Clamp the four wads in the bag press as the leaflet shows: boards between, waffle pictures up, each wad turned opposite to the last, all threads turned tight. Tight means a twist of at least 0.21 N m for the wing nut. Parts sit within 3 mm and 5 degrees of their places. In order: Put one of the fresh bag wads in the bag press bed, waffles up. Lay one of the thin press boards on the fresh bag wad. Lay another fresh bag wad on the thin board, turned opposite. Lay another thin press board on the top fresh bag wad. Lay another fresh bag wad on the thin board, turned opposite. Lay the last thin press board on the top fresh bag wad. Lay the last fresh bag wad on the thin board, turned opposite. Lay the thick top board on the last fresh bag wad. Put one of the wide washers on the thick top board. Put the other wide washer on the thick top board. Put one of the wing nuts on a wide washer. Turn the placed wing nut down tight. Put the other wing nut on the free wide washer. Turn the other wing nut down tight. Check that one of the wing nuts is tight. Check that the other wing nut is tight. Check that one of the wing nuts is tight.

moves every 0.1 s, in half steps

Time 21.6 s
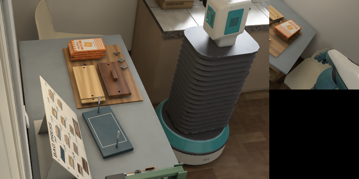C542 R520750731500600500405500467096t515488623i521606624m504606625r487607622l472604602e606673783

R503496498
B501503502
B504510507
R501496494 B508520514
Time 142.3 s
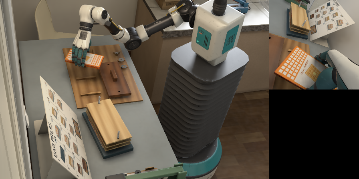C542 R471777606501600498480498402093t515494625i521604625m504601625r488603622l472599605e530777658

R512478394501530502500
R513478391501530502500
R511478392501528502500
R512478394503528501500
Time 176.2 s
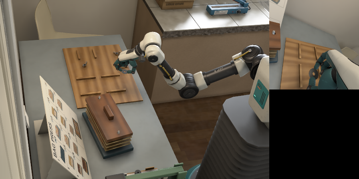C542 R520772580500600500403500523013t518527607i518565609m506545565r490542557l478541552e598782578

R498468405498460501500
R498472405500460500500
R498480402500458500500
R498488402498458501500
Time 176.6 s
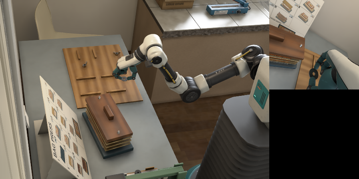C542 R519768561500600500400500494013t518527607i518565609m506545565r490542557l478541552e597777566

R498494405498460501500
R498494405500460500500
R498496405500460500500
R498496402498460501500
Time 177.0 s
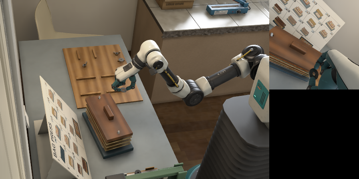C542 R519768541500600500406500466013t518527607i518565609m506545565r490542557l478541552e598773556

R499496404498460501500t498502499
R499496404498460501500
R498496405500460500500
R498496405500458500500
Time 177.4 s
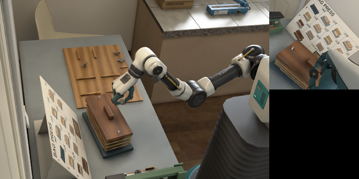C542 R518768522500600500419500441013t517526608i518565608m506545565r490542557l478541552e598768548

R498496405498458501500
R499496404498460501500
R501498410498462501500
R499500423498468501500
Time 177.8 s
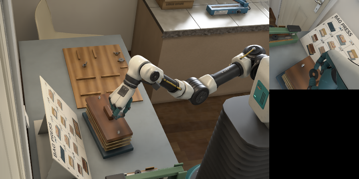C542 R517768504500600500438500421013t517526608i518565608m506545565r490542557l478541552e598758543

R500508439498474501500
R500518455498482501500
R501520471498488501500
hold
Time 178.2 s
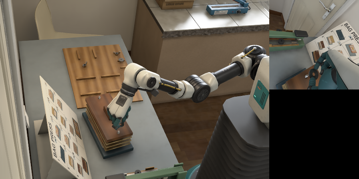C542 R517772496500600499448500414013t517526608i518565608m506545565r490542557l478541552e597752540

hold
R504496500
hold
R503500498
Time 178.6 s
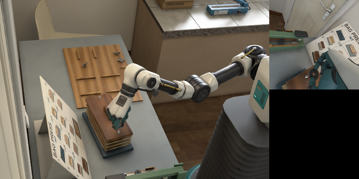C542 R517772495500600499448499415013t517526608i518565608m506545565r490542557l478541552e597753540

R501514497
R498530497
R498534497
R499528498
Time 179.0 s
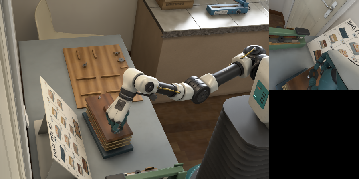C542 R516777495500600499448499415013t517526608i518565608m506545565r490542557l478541552e598754541

R502518499501500502500
R503512498
R503506498
R503506498
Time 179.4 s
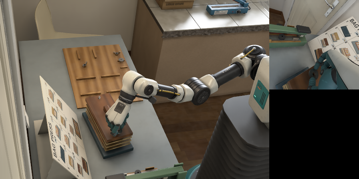C542 R516780495500600500448499415013t517526608i518565608m506545565r490542557l478541552e598756540

R504504500
R504504500
R503508498
R502506499
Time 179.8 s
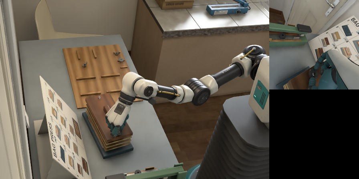C542 R516782495500600500448500415013t517526608i518564608m506545565r490542557l478541552e598757541

R503506498
R502504499
hold
hold
